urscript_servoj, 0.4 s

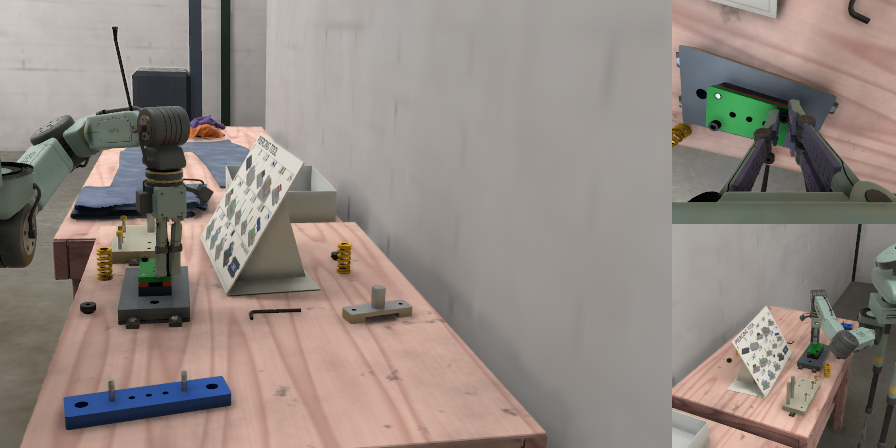R joints -61 102 61 138 -120 -99 103, 494 -54 82, 0 0 -100, -11 -99 0, 10. Torso joints 602. Base. Camera -3 -1259 497, 56 79 -25, 82 -58 4
servoj([-1.0713, 1.7807, 1.0604, 2.4153, -2.1010, -1.7356, 1.8042])
rq_move(233)
set_torso([0.602])
set_base([0.000, 0.000, 0.0000])

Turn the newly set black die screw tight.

servoj([-1.0313, 1.7201, 1.0379, 2.4112, -2.0807, -1.8008, 2.5904])
rq_move(239)
set_torso([0.601])
set_base([0.000, 0.000, 0.0003])
